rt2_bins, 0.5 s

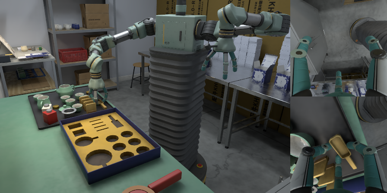R 546 -239 921, 0 0 -100, -12 99 0, 41, tips 0 -28 147, 29 16 146, -21 12 147. L 376 404 1180, 0 0 -100, 0 -100 0, 142, tips 0 82 147, 71 -41 147, -71 -41 147. Base. Camera 1376 706 1456, -75 -54 -38, -59 81 0

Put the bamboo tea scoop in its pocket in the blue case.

0 128 128 165 128 128 128 217 128 131 127 125 126 127 131 126 127 128 128 128 128 128 128 0 128 128 128 128 128 128 128 128 128 128 128 128
